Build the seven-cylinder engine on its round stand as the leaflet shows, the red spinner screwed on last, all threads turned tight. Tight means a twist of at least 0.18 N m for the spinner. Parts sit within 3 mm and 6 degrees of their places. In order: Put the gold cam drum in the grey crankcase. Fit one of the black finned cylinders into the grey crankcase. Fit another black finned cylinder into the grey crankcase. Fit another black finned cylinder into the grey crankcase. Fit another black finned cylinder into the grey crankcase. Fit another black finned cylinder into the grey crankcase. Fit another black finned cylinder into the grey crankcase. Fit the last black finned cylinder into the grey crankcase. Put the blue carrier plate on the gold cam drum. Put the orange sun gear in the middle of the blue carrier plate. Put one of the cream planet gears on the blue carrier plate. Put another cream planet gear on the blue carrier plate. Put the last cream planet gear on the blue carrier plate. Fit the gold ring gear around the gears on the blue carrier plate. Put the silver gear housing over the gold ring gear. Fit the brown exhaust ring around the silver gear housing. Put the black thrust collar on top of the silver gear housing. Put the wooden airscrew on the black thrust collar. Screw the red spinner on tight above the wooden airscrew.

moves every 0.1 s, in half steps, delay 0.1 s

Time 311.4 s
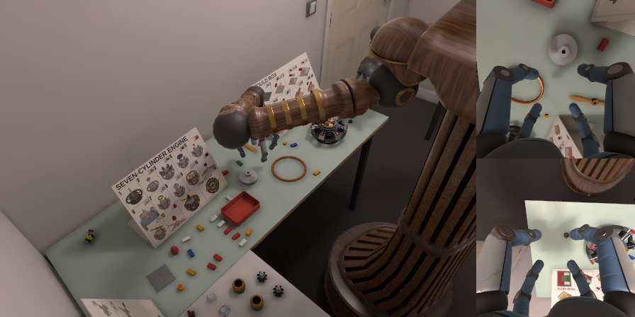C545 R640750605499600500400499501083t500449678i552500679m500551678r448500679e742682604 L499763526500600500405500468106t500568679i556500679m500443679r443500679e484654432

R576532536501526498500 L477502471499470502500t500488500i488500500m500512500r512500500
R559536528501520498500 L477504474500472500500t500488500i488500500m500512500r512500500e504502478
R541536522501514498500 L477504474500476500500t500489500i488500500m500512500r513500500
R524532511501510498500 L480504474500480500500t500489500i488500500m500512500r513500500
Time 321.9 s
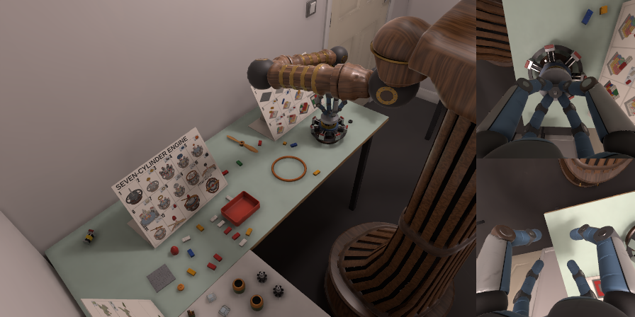C545 R657763614500600500403500524083t500449678i552500679m500551678r448500679e759688590 L588757578499600499400499496022t500522678i522500679m500480678r480500679e508664517

L500522497t501487493
L500522497t501487493r514501493
L500518497t501487493i478502488
L500514497t501487493
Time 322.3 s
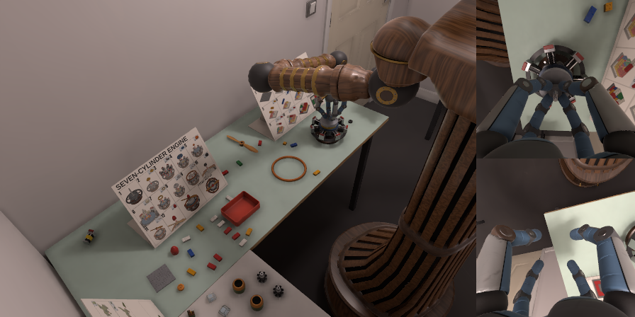C545 R657763614500600500403500524083t500449678i552500679m500551678r448500679e759688590 L588762578499600499400499495022t500522678i522500679m500480678r480500679e509667516

L497508498t501487493
L497504498t501487493
Lt501487493
Lt501487493i478503487
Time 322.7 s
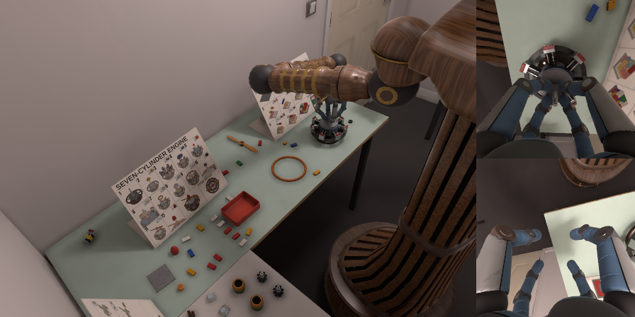C545 R657763614500600500403500524083t500449678i552500679m500551678r448500679e759688590 L588765578499600499400499495022t500522678i522500679m500480678r480500679e509668516

Lt501487493
Lt501487493
L500500497t501490495i483502491m502513493r511500495
Lt500497498i494501497m501504498r504500498
Lt500501500i501500500m500499500r499500500
Lt500501500i501500500m500499500
Lt500502500i502500500m500498500r498500500
Lt500502500i502500500m500498500r498500500
Lt500505500i505500500m500494500r493500500
Lm500494500r492500500
Lr494500500
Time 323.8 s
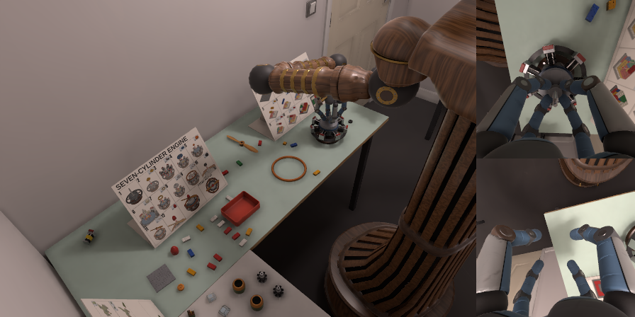C545 R657763614500600500403500524083t500449678i552500679m500551678r448500679e759688591 L588765578499600499400499495030t500526679i526500679m500476679r477500679e509668516

Li501500500
hold
hold
L500486497
L500472497
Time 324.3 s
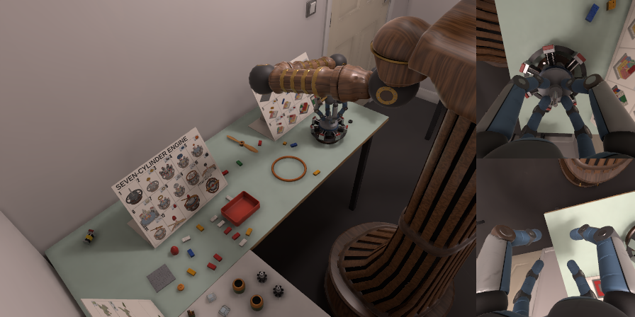C545 R657763614500600500403500524083t500449678i552500679m500551678r448500679e759688590 L588765578499600499400499495038t500529679i529500679m500472679r471500679e509668516

L498460499e495474503
L500454497
L500456497500500497500
L500464497
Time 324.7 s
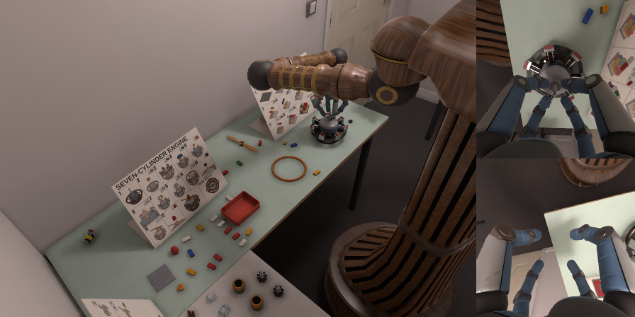C545 R657763614500600500403500524083t500449678i552500679m500551678r448500679e759687590 L588757578499600499400499495038t500529679i529500679m500472679r471500679e508664516

L500474497
L500484497
L498492499
L498496499
